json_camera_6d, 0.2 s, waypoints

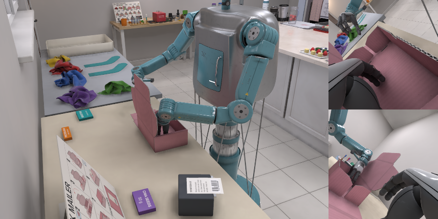R -133 -67 1581, 5 94 -33, -2 -33 -94, 52, tips 15 13 124, 21 80 125, 4 80 125. L -12 129 1335, 1 90 44, 39 40 -83, 78, tips 14 0 124, 21 -93 125, 4 -93 125. Base. Camera 718, -3 -90 -44
{"right": {"position": [-0.133, -0.067, 1.581], "rotation": [0.998, -0.058, -0.001, -0.020, -0.330, -0.944], "gripper": 0.052, "thumb": [0.015, 0.013, 0.124], "index": [0.021, 0.080, 0.125], "middle": [0.004, 0.080, 0.125]}, "left": {"position": [-0.012, 0.129, 1.335], "rotation": [0.922, -0.183, 0.341, 0.387, 0.401, -0.830], "gripper": 0.078, "thumb": [0.014, 0.000, 0.124], "index": [0.021, -0.093, 0.125], "middle": [0.004, -0.093, 0.125]}, "base": [0.000, 0.000, 0.000]}

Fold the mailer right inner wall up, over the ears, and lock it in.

{"right": {"position": [-0.135, -0.066, 1.580], "rotation": [0.998, -0.059, -0.002, -0.021, -0.328, -0.944], "gripper": 0.051, "thumb": [0.015, 0.014, 0.124], "index": [0.021, 0.080, 0.125], "middle": [0.004, 0.080, 0.125]}, "left": {"position": [-0.007, 0.145, 1.339], "rotation": [0.922, -0.196, 0.334, 0.386, 0.398, -0.832], "gripper": 0.076, "thumb": [0.015, -0.002, 0.124], "index": [0.021, -0.092, 0.125], "middle": [0.004, -0.093, 0.126]}, "base": [0.000, 0.000, 0.000]}
